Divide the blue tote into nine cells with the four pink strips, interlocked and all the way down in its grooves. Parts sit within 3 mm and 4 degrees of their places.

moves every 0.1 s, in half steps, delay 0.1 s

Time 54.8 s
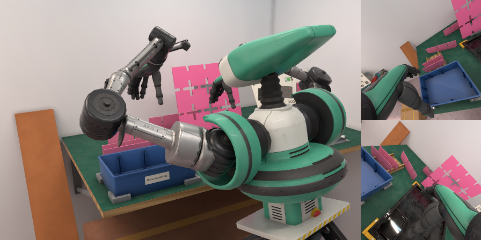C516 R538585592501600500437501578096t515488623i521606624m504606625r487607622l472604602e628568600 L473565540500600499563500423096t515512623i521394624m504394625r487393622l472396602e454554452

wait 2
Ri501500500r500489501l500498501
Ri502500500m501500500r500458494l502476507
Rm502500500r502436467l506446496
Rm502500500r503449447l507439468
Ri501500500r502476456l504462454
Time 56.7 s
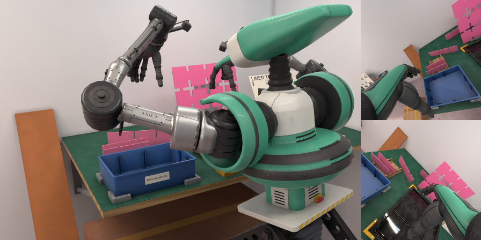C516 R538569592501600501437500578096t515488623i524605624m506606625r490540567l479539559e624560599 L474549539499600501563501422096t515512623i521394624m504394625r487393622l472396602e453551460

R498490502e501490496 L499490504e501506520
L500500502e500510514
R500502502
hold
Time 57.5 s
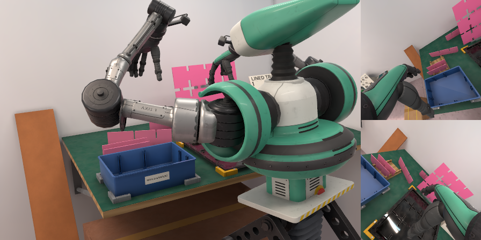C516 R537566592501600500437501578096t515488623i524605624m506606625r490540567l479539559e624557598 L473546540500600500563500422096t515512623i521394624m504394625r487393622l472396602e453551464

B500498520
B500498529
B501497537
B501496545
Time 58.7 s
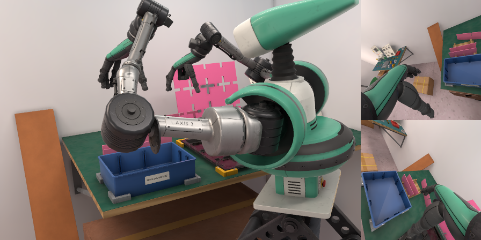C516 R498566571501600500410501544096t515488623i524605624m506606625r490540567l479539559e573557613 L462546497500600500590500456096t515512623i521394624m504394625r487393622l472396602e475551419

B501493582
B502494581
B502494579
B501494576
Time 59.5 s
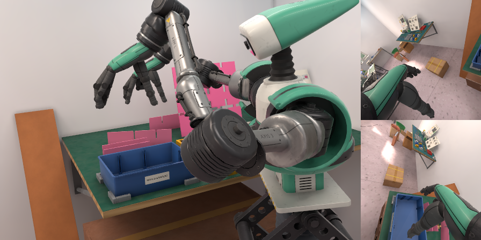C516 R469566532501600501400501498096t515488623i524605624m506606625r490540567l479539559e518557604 L471546449500600500600500502096t515512623i521394624m504394625r487393622l472396602e517551386

B501496547
B500497539
B500498530
B500498521
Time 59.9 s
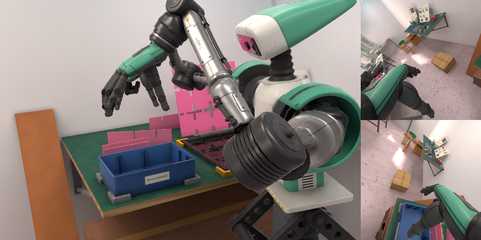C516 R464566518501600501401501484096t515488623i524605624m506606625r490540567l479539559e502557596 L478546436500600500599500516096t515512623i521394624m504394625r487393622l472396602e533551381

B500499512
hold
hold
hold
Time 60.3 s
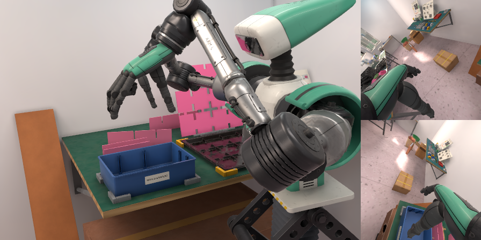C516 R464566514501600501402501480096t515488623i524605624m506606625r490540567l479539559e498557593 L480546433500600500598500520096t515512623i521394624m504394625r487393622l472396602e538551379

hold
hold
R500500498498500500500
R501502494492502497500
R504504490487504494500
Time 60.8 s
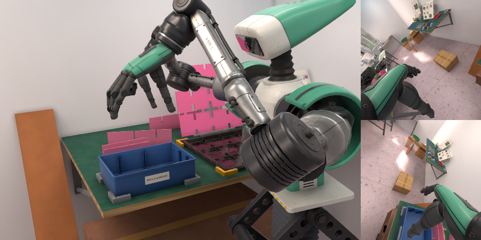C516 R464566513501600499402501480096t515488623i524605624m506606625r490540567l479539559e498557593 L480546433500600500598500520096t515512623i521394624m504394625r487393622l472396602e538551379

R506506487482506489500
R507506483476508486500
R507506479470508483500
R508506475467512478500
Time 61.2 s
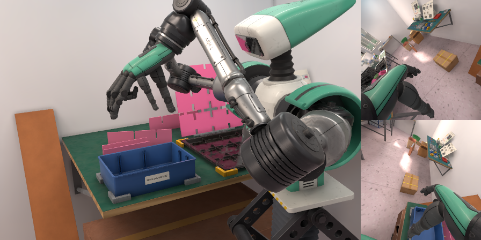C516 R465567509509598484401507484096t515488623i524605624m506606625r490540567l479539559e499560594 L480546433500600500598500520096t515512623i521394624m504394625r487393622l472396602e538551379

R511502471461516476500
R511498471456518471500
R511494471451520464500e512534512
R511488471448524459500e514536512
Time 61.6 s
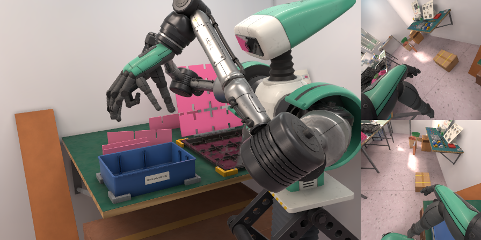C516 R468567502524585454403523492096t515488623i524605624m506606625r490540567l479539559e501564596 L480546433500600500598500520096t515512623i521394624m504394625r487393622l472396602e538551379

R508480473445528453500e518532515
R503472478442530446500e523530520
R499466484439534440500e525532520
R491458491438536433500e529530523
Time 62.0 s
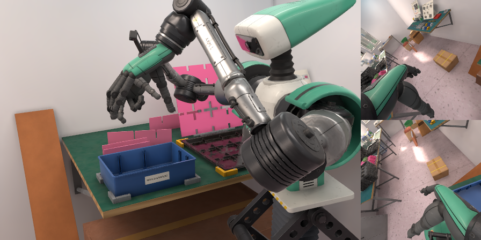C516 R470561495535546418417555496096t515488623i524605624m506606625r490540567l479539559e504571599 L480546433500600500598500520096t515512623i521394624m504394625r487393622l472396602e538551379

R484450501437536427500e531528521
R473446514434538420500e535526522
R463444527433538414500e539524524
R453446539431536410500e541522525
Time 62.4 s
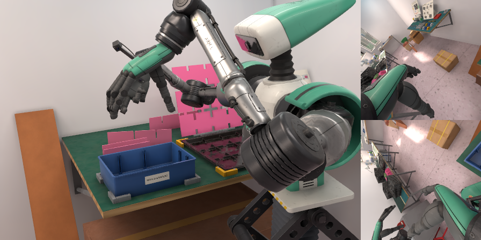C516 R465547495517486402455587479096t515488623i524605624m506606625r490540567l479539559e511577604 L480546433500600500598500520096t515512623i521394624m504394625r487393622l472396602e538551379

R443450552430536404500e539514522
R435456564429534399500e541510523
R429464576425530399500e541506523
R426474585419528398500e541502521
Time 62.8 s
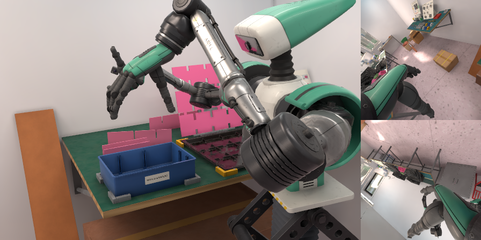C516 R450535508464445425509578438096t515488623i524605624m506606625r490540567l479539559e519580609 L480546433500600500598500520096t515512623i521394624m504394625r487393622l472396602e538551379

R422488595418526396500e541498521
R423498599413524397500
R427510602409522400500
R433522603404520404500
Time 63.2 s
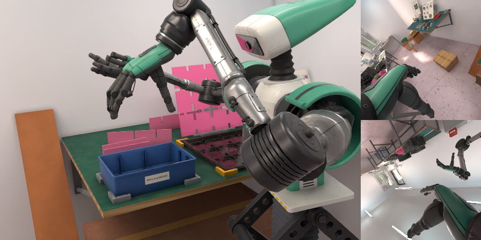C516 R431534530413462469530508405096t515488623i524605624m506606625r490540567l479539559e528579614 L480546433500600500598500520096t515512623i521394624m504394625r487393622l472396602e538551379

R437532601401520409500
R444540596398522415500
R453548592396524418500e520474511
R460556587393528424500e517466511
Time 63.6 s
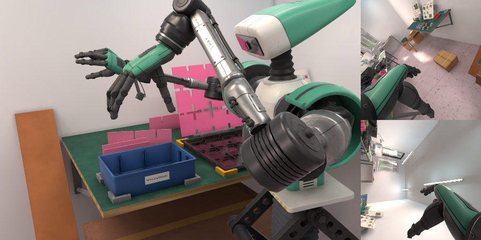C516 R417543552401516493494431428096t515488623i524605624m506606625r490540567l479539559e534575617 L480546433500600500598500520096t515512623i521394624m504394625r487393622l472396602e538551379

R462556599391538434500e507472505
R461528664413562462500e508504501
R473490718464576494500e507544495
R491472717509572509500e500566488
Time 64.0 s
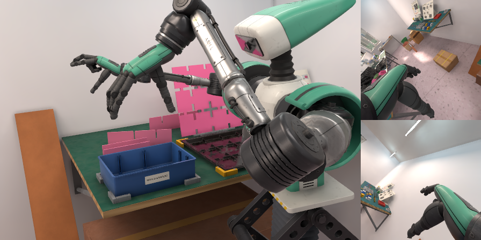C516 R409552582413549502451413497096t515488623i524605624m506606625r490540567l479539559e537571618 L480546432500600500598500520096t515512623i521394624m504394625r487393622l472396602e538551379

R506476689525566506500e487570480
R515482669524562500500e474570472
R527484662515564496500e463564466
R542486665503566496500e456556460
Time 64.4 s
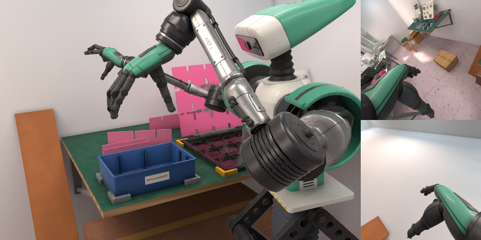C516 R411547625424543548455411508096t515488623i524605624m506606625r490540567l479539559e535585614 L480546433500600500598500520096t515512623i521394624m504394625r487393622l472396602e538551379

R559496663491566494500e450546458
R569516651481564491500e446536455
R569536627474558486500e443526454
R561554597470550483500e441518454
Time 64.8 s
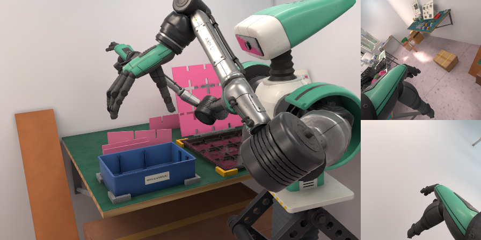C516 R425549660455553572461416538096t515488623i524605624m506606625r490540567l479539559e525595606 L480546433500600500598500520096t515512623i521394624m504394625r487393622l472396602e538551379

R550568569467542478500e441510452
R538572543465534476500e443502452
R527572519465526476500e445494453
R516570499465518476500e448492455
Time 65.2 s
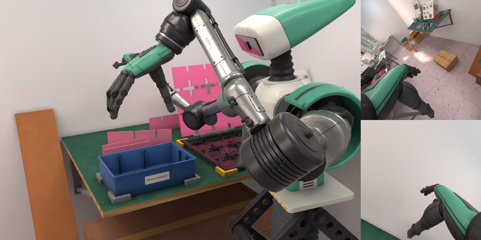C516 R436565673484576563464436568096t515488623i524605624m506606625r490540567l479539559e513597597 L480546433500600500598500520096t515512623i521394624m504394625r487393622l472396602e538551379

R508562485467514477500e450486458
R500556474469508477500e456482460
R496546465471504479500e461480463
R494538463473502481500e465478466
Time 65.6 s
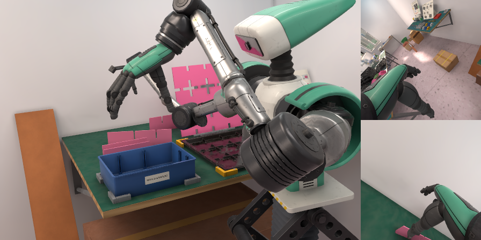C516 R439579669503590543462461584096t515488623i524605624m506606625r490540567l479539559e503595588 L480546433500600500598500520096t515512623i521394624m504394625r487393622l472396602e538551379

R492532462477500482500e470480471
R492524462480498485500e476480474
R492518464482496487500e481484477
R493512470485496490500e484484483
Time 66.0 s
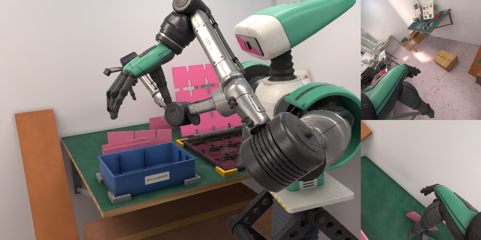C516 R438586661514595527459481589096t515488623i524605624m506606625r490540567l479539559e497591581 L480546433500600500598500520096t515512623i521394624m504394625r487393622l472396602e538551379

R494510477489498492500e488490486
R497506483493498495500e491492491
R498502489
R501498496498500500500
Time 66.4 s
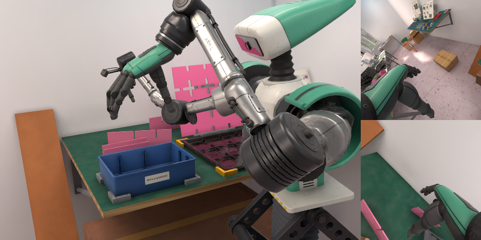C516 R436588656519596521456489589096t515488623i524605624m506606625r490540567l479539559e494588578 L480546433500600500598500520096t515512623i521394624m504394625r487393622l472396602e538551379

hold
hold
R500500502
Rt500502501i500495501m500498500
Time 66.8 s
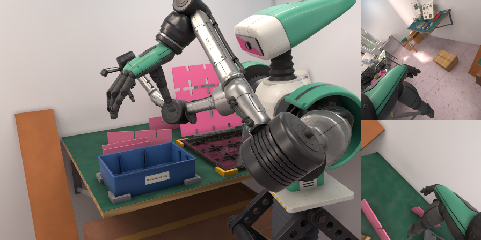C516 R437588655519596520456490589096t515488623i524605624m506606625r490540567l479539559e494588578 L480546433500600500598500520096t515512623i521394624m504394625r487393622l472396602e538551379

R505506507t500507501i500489501m500492500
R512512516t500511501i500486501m500488500
R520522528t500512501i500488500m500488500
R526530539t500512500i500489500m500488500
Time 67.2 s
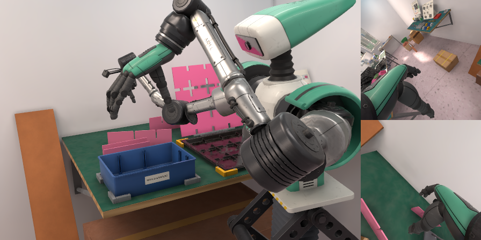C516 R438590658519596520456490589083t515497624i524593626m506597625r490540567l479539559e494589578 L480546433500600500598500520096t515512623i521394624m504394625r487393622l472396602e538551379

R534540550t500512500i500489500m500488500
R541546559t500512500i500489500m500488500
R544548564t500512500i500489500m500488500
R544550564t500511500i500493500m500488500
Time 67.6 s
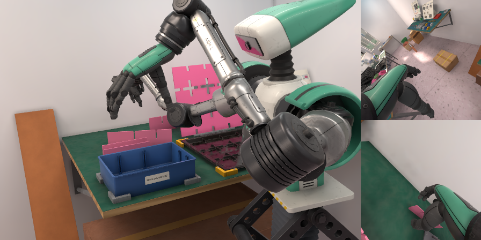C516 R446599669519596520456490589054t515511625i524579626m506582625r490540567l479539559e499593583 L480546433500600500598500520096t515512623i521394624m504394625r487393622l472396602e538551379

R543548562t500510500i500495500m500495500
R541544559t500503500i500496500m500495500
R537540557t500503500m500497500
R534536554t500503499i500497499m500497499r500500499
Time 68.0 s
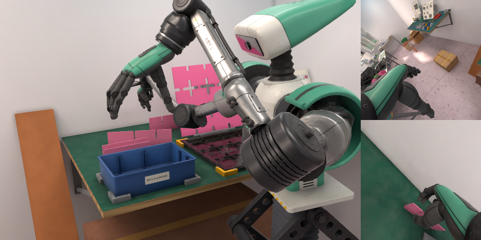C516 R455610683519596520456490589037t515521625i524572626m506573625r490540567l479539559e504596588 L480546433500600500598500520096t515512623i521394624m504394625r487393622l472396602e538551379

R531532549t501515497i499492498m500492498r500500497l500501498
R527528547t500501500i500499500m500499500r500500499l500501500
R522524540i500502501m500501501l500500501
R517520531
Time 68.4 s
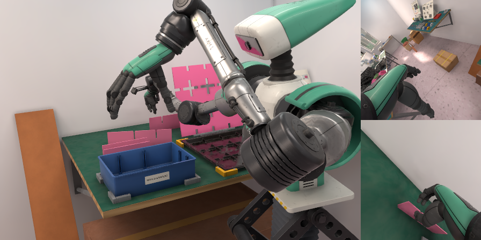C516 R461617693519596520456490589025t516528623i523567625m506568625r490540565l479540558e508594594 L480546433500600500598500520096t515512623i521394624m504394625r487393622l472396602e538551379

R511514520
R506508513
R503504507
hold
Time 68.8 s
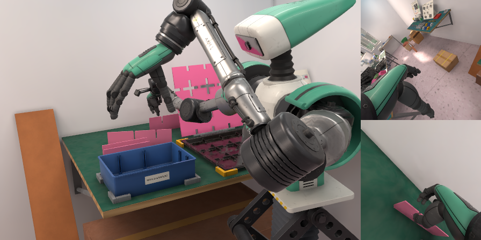C516 R463619698519596520456490589032t515523624i523570626m506570625r490540566l479539560e510593597 L480546433500600500598500520096t515512623i521394624m504394625r487393622l472396602e538551379

hold
hold
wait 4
R498506500502500500500t500505500i500494500m500495500
R498516502
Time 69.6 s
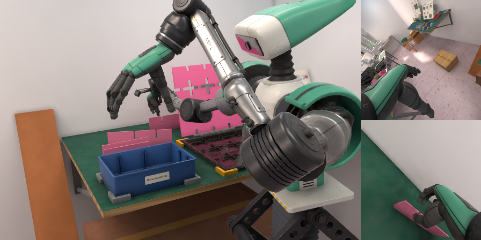C516 R463620698519596520456490589032t515523624i523570626m506570625r490540566l479539560e511593597 L480546433500600500598500520096t515512623i521394624m504394625r487393622l472396602e538551379

R500524502502500500500t500505500i500494500m500495500
R500526502t500504500i500494500m500495500
R500526500t500504500i500494500m500495500
R500522500t500504500i500494500m500495500
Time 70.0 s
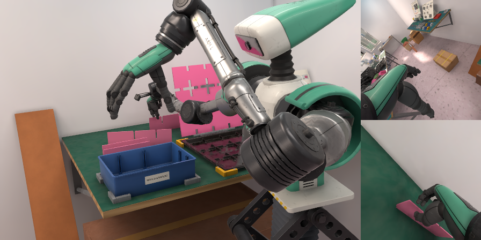C516 R463625698518596522456488589019t515529624i524562626m506564626r490540566l479539560e511594597 L480546433500600500598500520096t515512623i521394624m504394625r487393622l472396602e538551379

R500516500t500504500i500494500m500495500
R500508500t500504500i500494500m500495500
Rt500504500i500493500m500494500
Rt499504500m500494500
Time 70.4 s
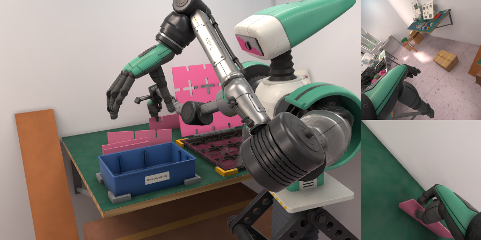C516 R463628698519596522456488589007t516534624i524555626m506557626r490540566l479539560e512595597 L480546433500600500598500520096t515512623i521394624m504394625r487393622l472396602e538551379

Rt499505500m500494500
Rt500503500i500498499
Rt501510496i498492497m500496497r500501499l500500499
Rt502520492i497488495m499492494r500500497l501500497
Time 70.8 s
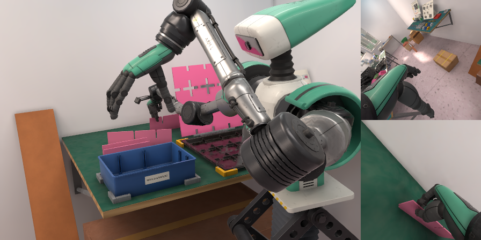C516 R463628698518596522456488589001t515536625i524551626m506552626r490540566l479539560e512595597 L480546433500600500598500520096t515512623i521394624m504394625r487393622l472396602e538551379

Rt503528487i495484493m499489492
Rt504526488i496485494r500500497
Rt504527488m499488493r500500497l501500497
Ri493488495
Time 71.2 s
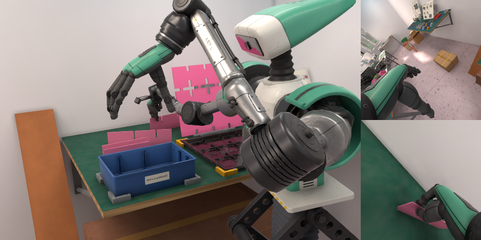C516 R463628698518596522456488589000t515538624i527548625m506552625r490540562l479539557e512595597 L480546433500600500598500520096t515512623i521394624m504394625r487393622l472396602e538551379

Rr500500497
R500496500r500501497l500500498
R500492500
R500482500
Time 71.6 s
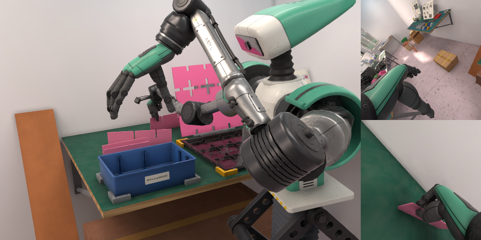C516 R463628698518596522456488589000t513536624i526547625m502551624r490540559l479539554e512595597 L480546433500600500598500520096t515512623i521394624m504394625r487393622l472396602e538551379

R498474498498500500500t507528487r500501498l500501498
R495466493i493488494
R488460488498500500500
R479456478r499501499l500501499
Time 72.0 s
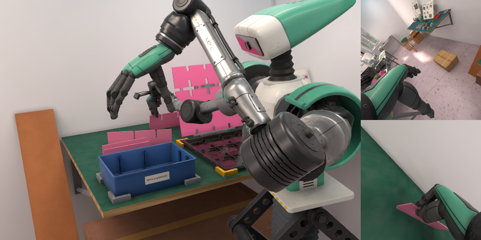C516 R462622697519596521456489589000t514536624i525547624m502551624r490541557l479540552e511594597 L480546433500600500598500520096t515512623i521394624m504394625r487393622l472396602e538551379

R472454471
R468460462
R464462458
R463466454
